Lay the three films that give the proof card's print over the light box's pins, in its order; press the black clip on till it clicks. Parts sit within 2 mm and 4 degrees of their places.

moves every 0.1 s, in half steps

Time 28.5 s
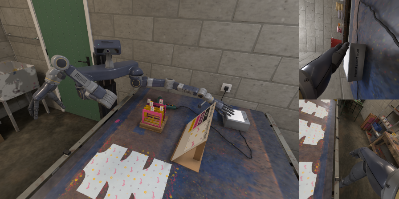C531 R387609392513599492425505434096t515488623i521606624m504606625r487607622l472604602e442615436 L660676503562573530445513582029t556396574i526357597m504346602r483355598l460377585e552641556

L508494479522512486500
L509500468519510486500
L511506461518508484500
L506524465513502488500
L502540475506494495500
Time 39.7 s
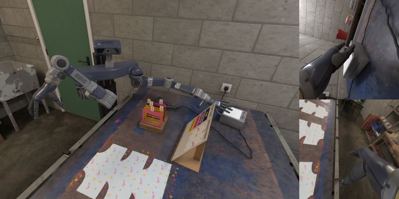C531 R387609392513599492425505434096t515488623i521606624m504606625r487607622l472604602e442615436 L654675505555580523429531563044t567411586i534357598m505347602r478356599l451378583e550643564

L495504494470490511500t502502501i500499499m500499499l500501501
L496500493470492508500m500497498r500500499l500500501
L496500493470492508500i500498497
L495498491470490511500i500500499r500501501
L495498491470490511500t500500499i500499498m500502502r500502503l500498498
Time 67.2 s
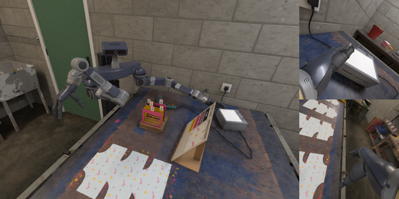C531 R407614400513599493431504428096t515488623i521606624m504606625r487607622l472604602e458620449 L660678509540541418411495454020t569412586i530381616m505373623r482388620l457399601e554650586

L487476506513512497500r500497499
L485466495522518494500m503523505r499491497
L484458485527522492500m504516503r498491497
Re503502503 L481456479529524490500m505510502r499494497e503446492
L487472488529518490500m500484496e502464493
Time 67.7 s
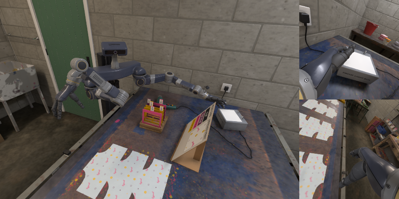C531 R406614400513599493431505428096t515488623i521606624m504606625r487607622l472604602e458620449 L658670510532557424406508467005t569412586i530381616m508402631r481382618l457399601e555637587

L491484490528516489500m498476494r500499499e502482490
L491498484528516486500m498476492e504486483
L491506478528516483500m498486494
L492508475528516483500m499493497
L491508478528516483500
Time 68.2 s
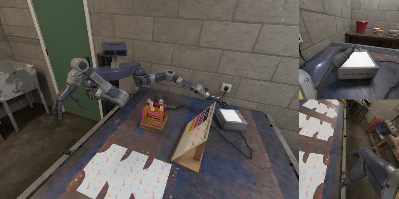C531 R407614400513599493431504428096t515488623i521606624m504606625r487607622l472604602e458620449 L656671506530572437405527486019t569412586i530381616m506374623r481381617l457399601e555633584

L493510480529516482500
L495510483529514482500
L495508483528514483500
L495508483528516483500e506492476
L497506484528516483500e504488475
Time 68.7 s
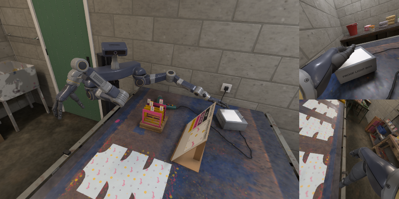C531 R407614400513599493431505428096t515488623i521606624m504606625r487607622l472604602e459620449 L656675501534582454410543510020t569412586i530381616m505373623r481381617l457399601e557632579

L497506484528514483500
L497506487529514485500
L498502486529516485500
L499502487528514483500
L499502487528514483500
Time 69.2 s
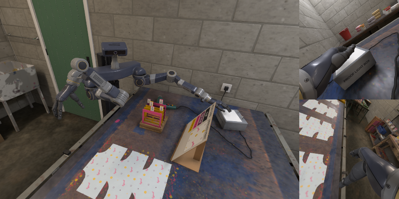C531 R407614400513599493431505428096t515488623i521606624m504606625r487607622l472604602e459620449 L657677498542587473421549535020t569412586i530381616m505373623r481381617l457399601e558630573

L501500489528516483500
L501500486528516483500
L501498486528514483500
L501498486528514483500
L504496486528516483500
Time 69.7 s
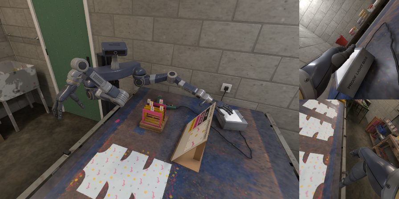C531 R407614400513599493431505428096t515488623i521606624m504606625r487607622l472604602e459620449 L658677495553584490435547560020t569412586i530381616m505373623r481381617l457399601e558630568

L501496483526516485500
L502494485528514483500e502504472
L504494483528514483500e501502467
L503492482528516483500
L501492480528516483500
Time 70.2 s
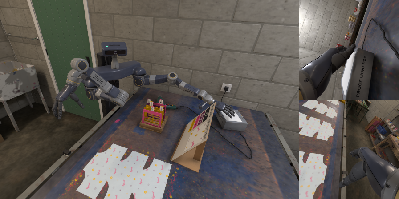C531 R407614400513599493431505428096t515488623i521606624m504606625r487607622l472604602e459620449 L661676490564576503452537580020t569412586i530381616m505373623r481381617l457399601e558631561

L503490479528514483500
L501490477528514483500
L503498476526512485500
L504510475525506486500
L503530479515496490500
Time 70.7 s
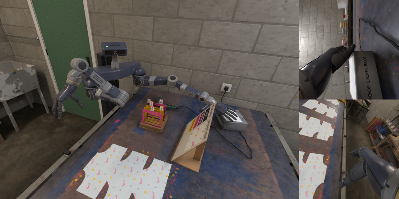C531 R407614400513599493431505428096t515488623i521606624m504606625r487607622l472604602e459620449 L663676484575564514466520592020t569412586i530381616m505373623r481381617l457399601e558635551

L502544485503486495500
L501544489499484499500
L501538492499486499500
L499522496
hold
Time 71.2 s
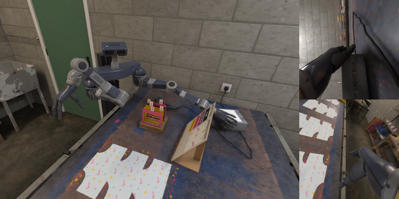C531 R407614400513599493431505428096t515488623i521606624m504606625r487607622l472604602e459620449 L664687481575562523456519588020t569412586i530381616m505373623r481381617l457399601e555642539

hold
hold
hold
L494498502
L493498504
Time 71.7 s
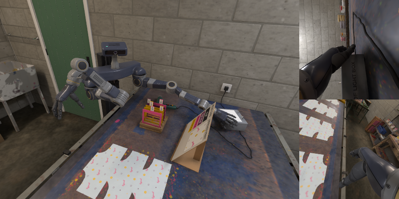C531 R407614400513599493431505428096t515488623i521606624m504606625r487607622l472604602e459620449 L664687481575562523456519588020t569412586i530381616m505373623r481381617l457399601e555642539

L494498505
hold
L494498502500498500500
hold
L494496502
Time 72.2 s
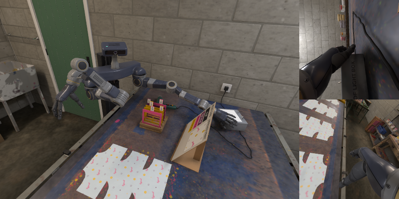C531 R407614400513599493431505428096t515488623i521606624m504606625r487607622l472604602e459620449 L664687481574562524456519588020t569412586i530381616m505373623r481381617l457399601e555642539

L498496513503498497500
L501498523504496496500
L503498527504496496500
L500498527506496498500
L498500531506496498500
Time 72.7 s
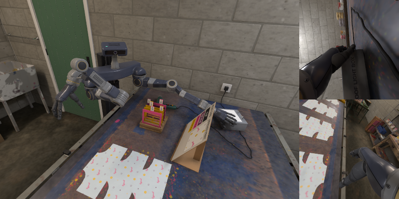C531 R407615400513599494431505428096t515488623i521606624m504606625r487607622l472604602e459620449 L665686485575559529454516587022t569412586i530380615m506371622r481381617l457399601e555640541

L495502537504494499500i500502501m499502501
L488502540501494499500i501503502m499504501e512486535
L485504543501496499500i501505503m498506503
L486506547501496499500m498509504
L489504550500494500500i499507504m498511506
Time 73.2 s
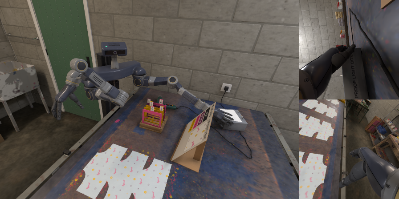C531 R406615399514599494431505428096t515488623i521606624m504606625r487607622l472604602e458620449 L660686488575558531453515587027t569412586i533377613m507363616r481381617l457399601e557634549

L488502553500492500500i498508505m498515508e506496543
L490500555499492499500i497509505m497519510e506500543
L491500556499490499500i496511506m497523512e505502536
L492500555i496512507m496526514e504500529
L498498549i496514507m495529515
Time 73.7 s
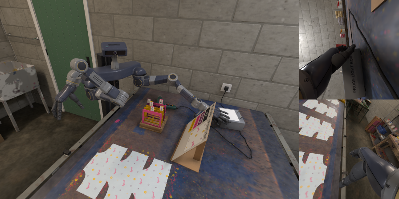C531 R407615399513599494431505428096t515488623i521606624m504606625r487607622l472604602e458620449 L655686493575558531452515587028t569412586i532377614m508361615r481381617l457399601e558631558

Li496514507m495532516
Li495514506m494534515
Lm494535514
L515502538m494536514
L516502536i496510504m494536513
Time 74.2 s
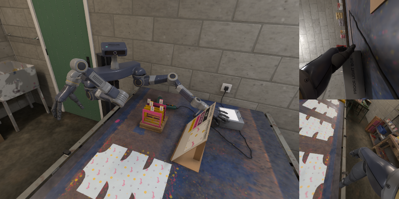C531 R407615399514599494431505428096t515488623i521606624m504606625r487607622l472604602e458620449 L654686493576558530454516587022t569412586i531383617m507367619r481381617l457399601e558631560

L520502520494490502500m494537513
L525502502490492506500m494537512
L532504488488492508500i497503502m495534510
L539506481490490506500i500496499
L548506487494488505500i503492496m494521505
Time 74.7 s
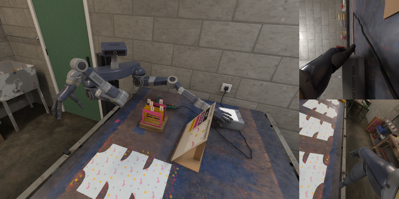C531 R407615400514599494431505427096t515488623i521606624m504606625r487607622l472604602e459620450 L658686486574563524454521586008t569412586i527390620m506389628r481381617l457399601e558635552

L551502500497486503500i503492496m495513503
L538500522499486501500m495507502
L522500542500488500500i501497499m494502501
L518500553500488500500m494500500
L519498558500486500500m493500500
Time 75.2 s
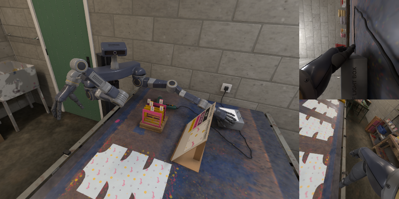C531 R406615400514599494431505428096t515488623i521606624m504606625r487607622l472604602e458620449 L664687486572564526451521584016t569412586i530381616m508382627r481381617l457399601e556641543

L515498559500484500500m491503501
L511496560500484500500m490507503e506484519
L505494560499484499500e506476522
L499492562499482499500m488516507
L495492563497482500500m488519509
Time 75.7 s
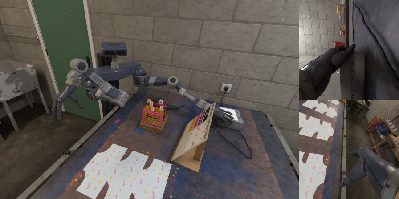C531 R407615399513599494431505428096t515488623i521606624m504606625r487607622l472604602e458620449 L662688492571564531447519583026t569412586i531380615m512363616r480380617l457399601e558635550

L495492563496484498500t499501502m487524511
L495492563496482498500t500500501m486528513
L498492561i499504501m485531514r500502501e504504531
L505490554496482498500i499504502m484534515
Li499503501m483536515
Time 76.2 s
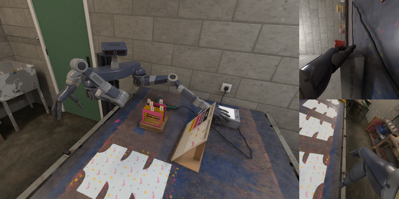C531 R407615399514599494431505428096t515488623i521606624m504606625r487607622l472604602e459620449 L657687497570564532446519582025t569412587i531381616m513363616r480381617l457399601e558632559

Lm483538515
Lm483539514
Li500499500m483540514r501500500
Lm483541513r500499500
Lm483541512
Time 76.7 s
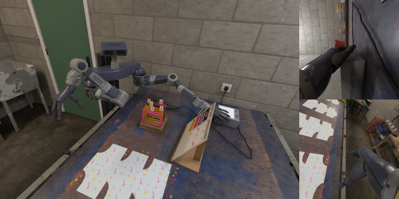C531 R407615399514599494431505428096t515488623i521606624m504606625r487607622l472604602e459620449 L657687497570564531446519582021t569412587i530382616m509370621r480381617l457399601e558632559

hold
Lm484539510
hold
hold
hold
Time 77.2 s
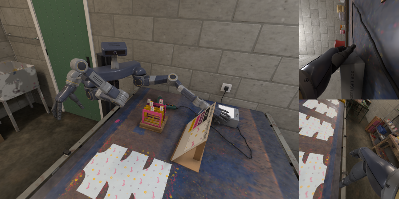C531 R407615399514599494431505428096t515488623i521606624m504606625r487607622l472604602e459620449 L657687497570564531446519582019t569412587i530382616m505374623r480381617l457399601e558632559

Lm487534507
Lm488533507
hold
Lm489530506
Lm489528506
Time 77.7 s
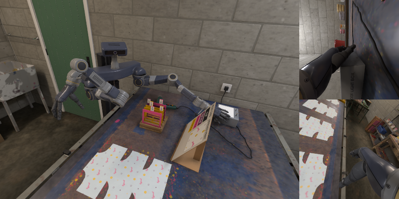C531 R407615399514599494431505428096t515488623i521606624m504606625r487607622l472604602e459620449 L658687498570564532445519582017t569412587i530382616m503378625r480381617l457399601e558632559

L518494538497484497500
L521492530502488496500m490525506
L524492521507492493500m490524506
L525492516510494491500m491521505
L525492510513496491500m491516504
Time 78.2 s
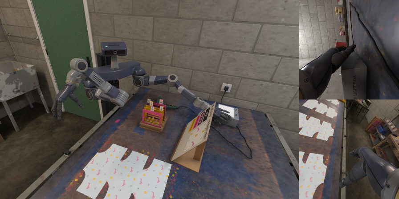C531 R407615400514599494431505428096t515488623i521606624m504606625r487607622l472604602e459620449 L659687496573559533449516584013t569412587i530382616m502387628r480381617l457399601e558633557

L527492506513498491500m491510502
L528494502513498491500m493505501
L536494495509494495500m495500500
L540496491503490497500m497497499
L531498507501488499500m499495499
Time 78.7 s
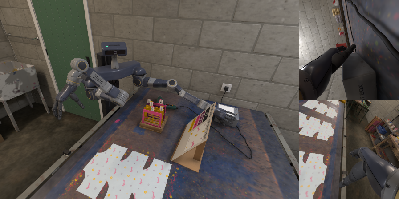C531 R407614400514599494431505427096t515488623i521606624m504606625r487607622l472604602e459620450 L667685492577552537451510587013t569412587i530382616m496387628r480381617l457399601e556640544

L515500526500488500500m500494498
L510498539499490499500m501495499
L510498545500490500500m501498499
L511498546500488500500m500501501
L511498549500488500500m498506503
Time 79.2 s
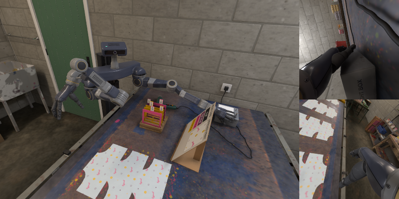C531 R406615400514599494431505428096t515488623i521606624m504606625r487607622l472604602e459620449 L669685497576551540448510585023t569412587i530382616m505366618r480381617l457399601e556641543

L507498553500488500500m497510505
L501498555499486501500m496515508
L498498558499484501500m495520511
L495496561m495526514
L495496566500484500500t502502500i498506503m494530516
